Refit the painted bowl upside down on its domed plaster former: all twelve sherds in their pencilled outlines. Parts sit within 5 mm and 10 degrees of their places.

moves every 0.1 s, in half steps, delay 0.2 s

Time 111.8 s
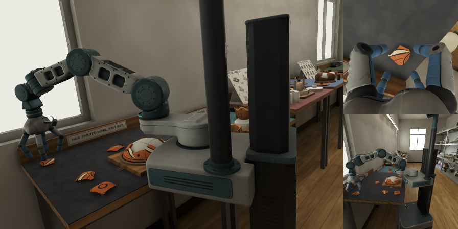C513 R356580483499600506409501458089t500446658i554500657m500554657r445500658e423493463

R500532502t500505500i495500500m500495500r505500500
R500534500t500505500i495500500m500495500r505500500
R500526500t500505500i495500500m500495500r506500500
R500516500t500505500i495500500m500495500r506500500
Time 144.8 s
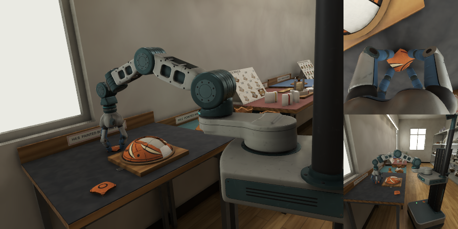C513 R425588506498600500411499546052t500465657i537500658m500536658r462500658e482498467

Rt500499500m500495500
Rm500498500
Rt500506498i491500497m500492497r510500497
Rm500493497
Ri492500498m500492497
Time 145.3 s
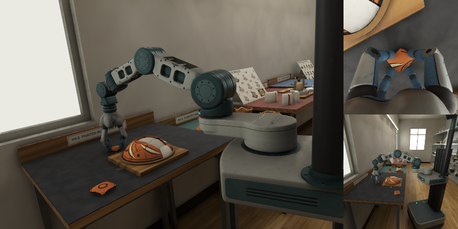C513 R425588506498600500411499546047t500467657i537500657m500532658r463500658e482498467

Rt500504499i495500499
Rt500503499i494500498m500494498r506500498
Rt500503499i493500498m500494498r507500498
Rt500503499i491500497m500494498r509500497
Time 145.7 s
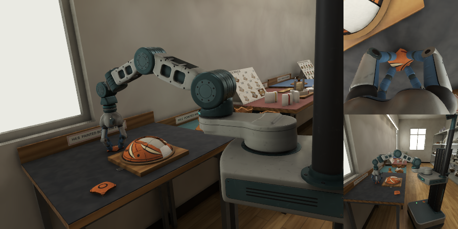C513 R425588506498600500411499546035t500473656i533500656m500526655r468500656e482498467

R500502500t500504499i490500497m500493498r510500497
R500500500t500505498i489500496m500492497r511500496
R500492500t500506498i488500496m500491497r513500496
R500476500i486500495m500490496r514500495
R500456500t500507497i485500494m500489495r515500494
R500436500t500508497i484500494m500487495r516500494
R500424500t500509496i483500493m500486494r517500493
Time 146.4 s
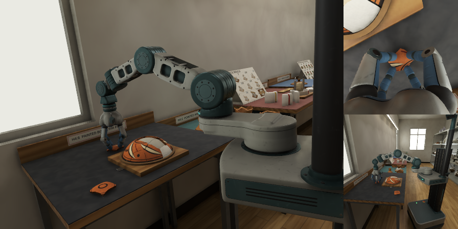C513 R425583506498600500411498546034t500473656i533500656m500526655r468500657e483496466

R500420500500500498500i481500492m500485493r519500492
R500424500t500510496i480500492m500484493r520500492
R500440500
R502458500
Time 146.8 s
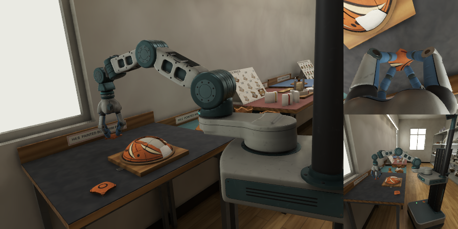C513 R425568506499600500411499546034t500473656i533500656m500526655r468500657e484491465

R500480500
R500494500
hold
hold
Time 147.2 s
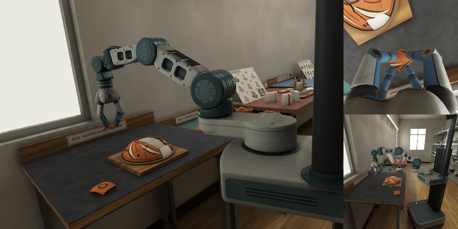C513 R425561506499600500411499546034t500473656i533500656m500526655r468500657e485491465

B499500500
B492500500
B478500500
B463500500
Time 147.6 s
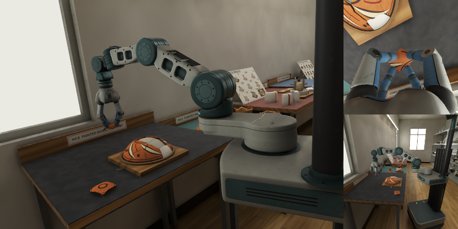C513 R426561505499600500411499546034t500473656i533500656m500526655r468500657e486491464

B452500500
B447500500
B446500500
B450500500
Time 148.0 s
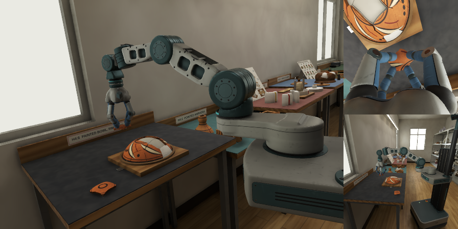C513 R444561496499600500411499546034t500473656i533500656m500526655r468500657e504491455

B459500499
B472500499
B487500500
hold
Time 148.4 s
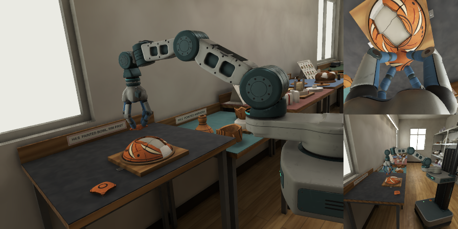C513 R461560488499600500411499546034t500473656i533500656m500526655r468500657e520490447

hold
hold
hold
R511500489503500504500
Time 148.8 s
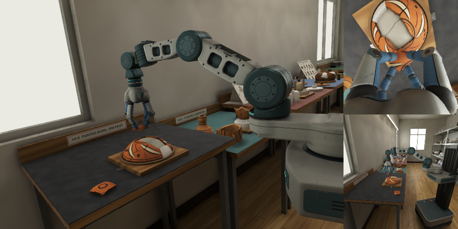C513 R461561487499600500411499546034t500473656i533500656m500526655r468500657e521491446

R523500479507502511500
R539494465510502517500
R548496456511502522500
R555498450511502524500
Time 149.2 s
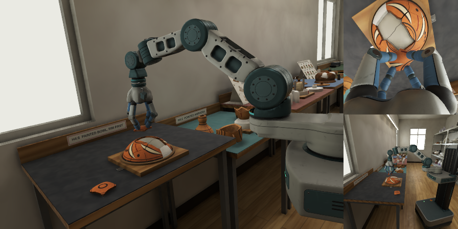C513 R465561483491600504412490546034t500473656i533500656m500526655r468500657e528478441

R564500442515502528500
R571502434516502530500
R567508436515504528500
R551518448511504524500
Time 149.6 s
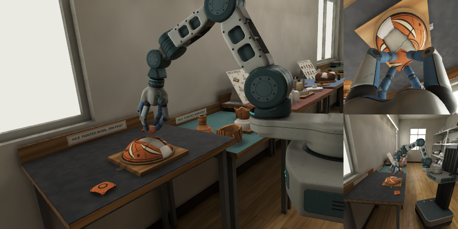C513 R478560472470594516417466545034t500473656i533500656m500526655r468500657e549463427

R526530469508500517500
R503538490
R492534501500500502500
R490524503
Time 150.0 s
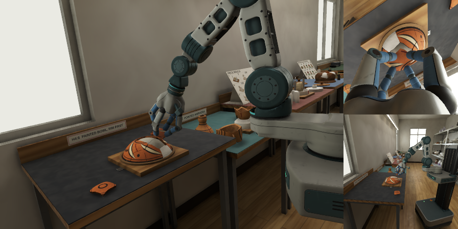C513 R483567465458588522423453543034t500473656i533500656m500526655r468500657e556460421

R494510501
R498504502
hold
hold
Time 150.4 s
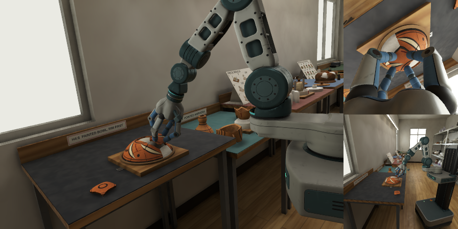C513 R482569465458588522424453544034t500473656i533500656m500526655r468500657e553461423

R498504502
R496508503502500500500
R494512503
R492514503
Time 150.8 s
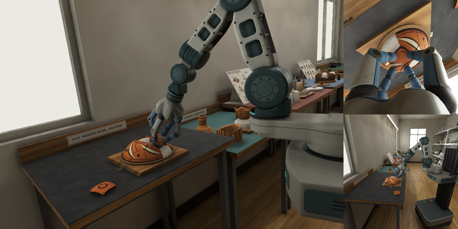C513 R481570466458588523424452543034t500473656i533500656m500526655r468500657e552461424

R494512503
R496510503
hold
hold
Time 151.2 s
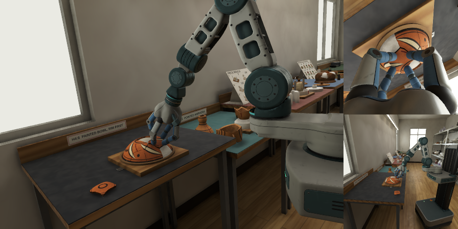C513 R480573467458588523424452543034t500473656i533500656m500526655r468500657e549462425

hold
hold
hold
R500500498
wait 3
Rt500508497i483500493m500487494r517500493
R502498500t500495500i496500498m500501499r503500498
R502496500t500482502i512500501m500518502r487500501
R502496498t500477502i518500501m500524502r482500501
R506490497i519500501m500524502r481500501
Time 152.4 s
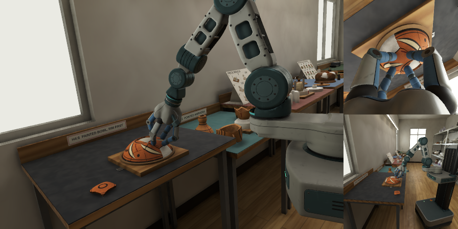C513 R480572466458588523424452543041t500469656i533500656m500528655r467500656e549462425

R509480493t500491500i511500500m500513501r489500500
R512468487498500498500i504500500
R505462476499502496500m500501500r499500500
R479472457495502491500
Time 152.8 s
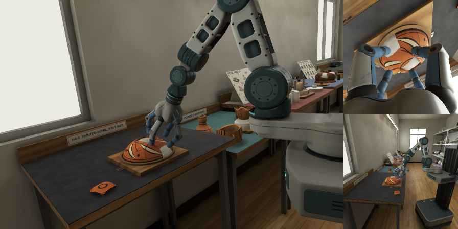C513 R482569465458588523424452543080t500451657i550500657m500550657r450500657e553461422

R451488439490502485500
R427504426488504480500
R414514419487504478500
R408522414487504478500
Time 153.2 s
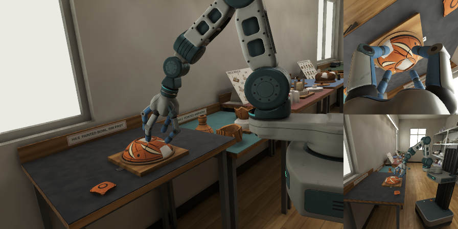C513 R476565455466592519421461547081t500450657i550500657m500550657r450500657e547461416

R408528414487504478500
R410532416487506478500
R412534418486504480500
R415536423488504482500
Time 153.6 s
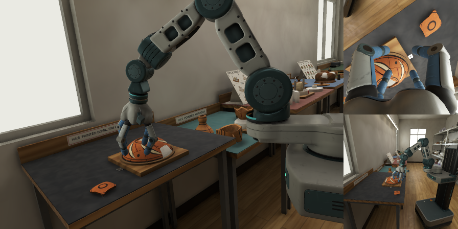C513 R455571433485599509417483554081t500450657i550500657m500550657r450500657e524470412

R420536427490504483500
R439528444492502487500
R460518465495502493500
R483506488
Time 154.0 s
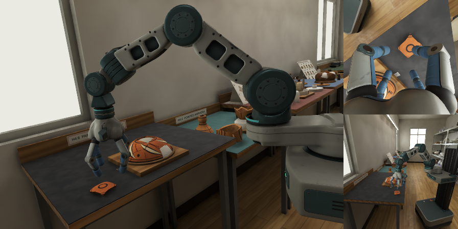C513 R440578419499600502418498557081t500450657i550500657m500550657r450500657e506487406

R494502497
hold
hold
hold
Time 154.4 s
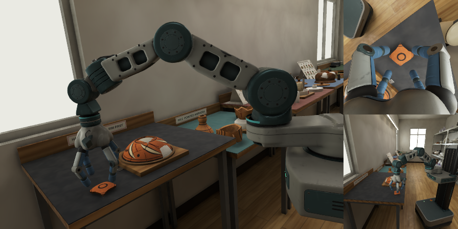C513 R437580416500600501418500557081t500450657i550500657m500550657r450500657e504490406

hold
R500498500
hold
hold
R498500500
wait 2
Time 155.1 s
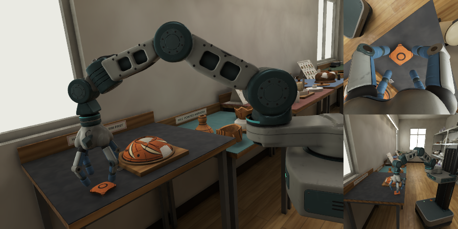C513 R437579416500600500418500557081t500450657i550500657m500550657r450500657e504490406

R500512500498500500500t500505500i495500500m500495500r505500500
R500526500
R502534502t500505500i495500500m500495500r505500500
R502536500t500505500i495500500m500495500r505500500
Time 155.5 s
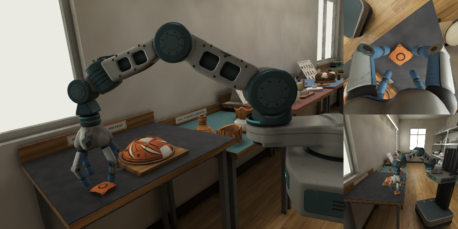C513 R436582416500600500418500557075t500453657i548500657m500547657r452500658e503491406

R500528500t500505500i495500500m500495500r505500500
R500518500t500505500i495500500m500495500r505500500
Rt500505500i495500500m500495500r505500500
Rt500505500i495500500m500495500r505500500
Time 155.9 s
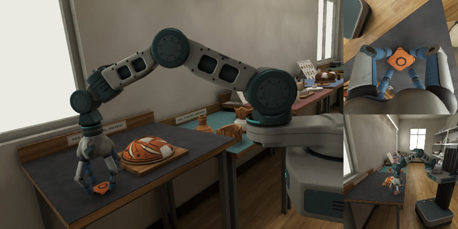C513 R436588416500600500418500557064t500459657i542500657m500542657r458500658e502494406

Rt500505500i495500500m500495500r505500500
Rt500505500i495500500m500495500r505500500
Rt500505500i495500500m500495500r505500500
Rt500499500i495500500m500495500r501500500
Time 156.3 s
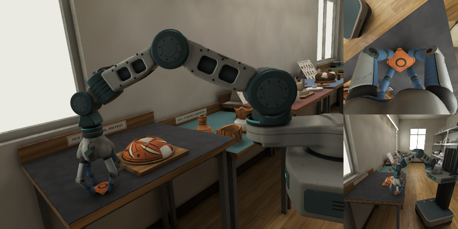C513 R437588416500600500418500557054t500464657i537500657m500537657r463500658e502494406

Rt500502499i496500499m500497499r504500499
Rt500506498i492500497m500492497r509500497
Rt500506498
hold
Rt500504499i495500498m500495498r506500498
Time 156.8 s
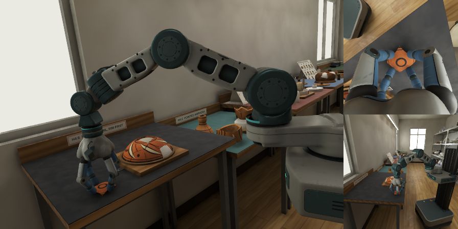C513 R437588416500600500418500557045t500468657i533500657m500532657r467500657e502494406

Ri494500499m500495499r506500499
Rt500504499i493500498m500494498r507500498
Rt500504499i492500497m500493498r508500497
Ri491500496m500491497r509500496
Rt500505498i489500496m500490497r511500496
R500500500t500506498i488500496m500489496r512500496
R500494500t500507497i487500495m500488495r513500495
R500476500i486500494m500487494r514500494
R500460500t500508497i484500494m500485494r516500494
